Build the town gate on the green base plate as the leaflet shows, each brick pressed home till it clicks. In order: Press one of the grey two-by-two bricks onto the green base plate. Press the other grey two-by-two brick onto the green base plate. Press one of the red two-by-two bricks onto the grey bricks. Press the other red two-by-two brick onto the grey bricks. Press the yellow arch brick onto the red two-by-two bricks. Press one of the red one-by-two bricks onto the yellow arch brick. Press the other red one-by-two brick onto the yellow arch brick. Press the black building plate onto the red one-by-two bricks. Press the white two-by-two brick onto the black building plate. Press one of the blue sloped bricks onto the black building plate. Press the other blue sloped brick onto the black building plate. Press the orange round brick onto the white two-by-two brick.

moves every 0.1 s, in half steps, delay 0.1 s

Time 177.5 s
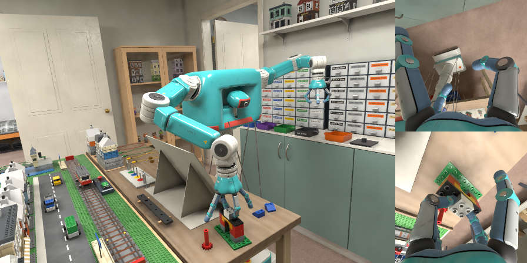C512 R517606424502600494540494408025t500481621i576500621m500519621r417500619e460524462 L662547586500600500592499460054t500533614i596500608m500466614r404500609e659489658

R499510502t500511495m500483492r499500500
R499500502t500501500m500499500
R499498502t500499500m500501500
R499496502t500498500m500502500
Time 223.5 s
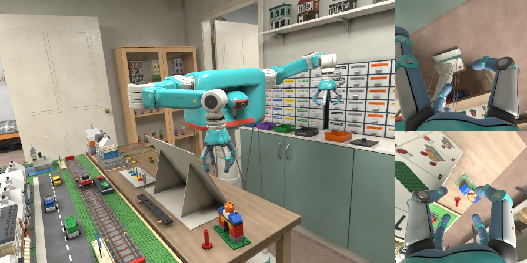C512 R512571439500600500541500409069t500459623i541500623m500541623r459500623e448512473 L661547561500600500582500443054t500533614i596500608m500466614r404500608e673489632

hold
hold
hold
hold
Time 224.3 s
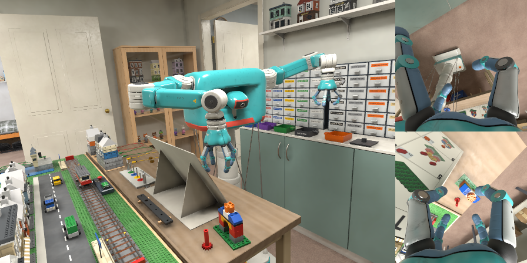C512 R512571438500600500542500409069t500459623i541500623m500541623r459500623e448512473 L661547561500600500582500443054t500533614i596500608m500466614r404500608e673489632

hold
hold
hold
hold
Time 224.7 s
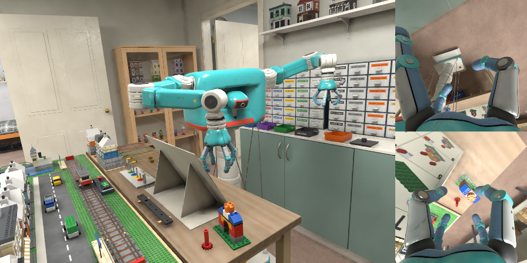C512 R512571438500600500541500409069t500459623i541500623m500541623r459500623e448512473 L661547561500600500582500443054t500533614i596500608m500466614r404500608e673489632

done
